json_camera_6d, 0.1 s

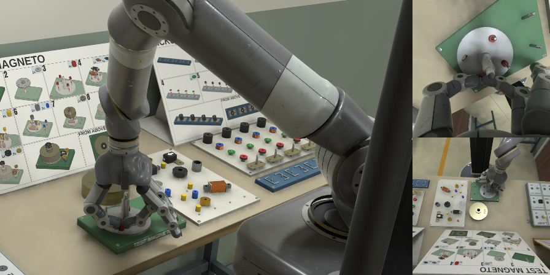R -172 182 1411, -6 91 41, 99 -1 17, 4, tips 0 -16 157, 30 108 169, 0 11 159, -30 108 169. Camera 778, 11 -91 -40
{"arm": {"position": [-0.172, 0.182, 1.411], "rotation": [-0.160, -0.419, 0.894, 0.985, -0.009, 0.172], "gripper": 0.004, "thumb": [0.000, -0.016, 0.157], "index": [0.030, 0.108, 0.169], "middle": [0.000, 0.011, 0.159], "ring": [-0.030, 0.108, 0.169]}}

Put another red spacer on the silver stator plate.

{"arm": {"position": [-0.172, 0.182, 1.411], "rotation": [-0.159, -0.419, 0.894, 0.985, -0.008, 0.171], "gripper": 0.005, "thumb": [0.000, -0.017, 0.157], "index": [0.030, 0.109, 0.169], "middle": [0.000, 0.012, 0.160], "ring": [-0.030, 0.108, 0.169]}}
